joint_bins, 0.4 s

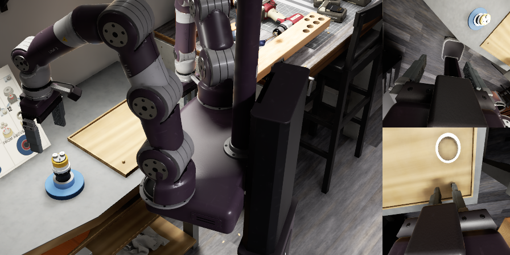R joints 51 38 50 82 0 10 -32, 269 -452 48, -1 1 -100, -33 -94 -1, 30. L joints -1 6 0 119 0 55 1, 371 182 399, 0 0 -100, 0 -100 0, 94. Torso joints 835. Base. Camera -344 1052 1309, 28 -71 -64, -93 -36 -1

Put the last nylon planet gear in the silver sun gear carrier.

135 134 126 122 128 130 121 81 128 128 128 128 128 128 128 255 128 128 128 128
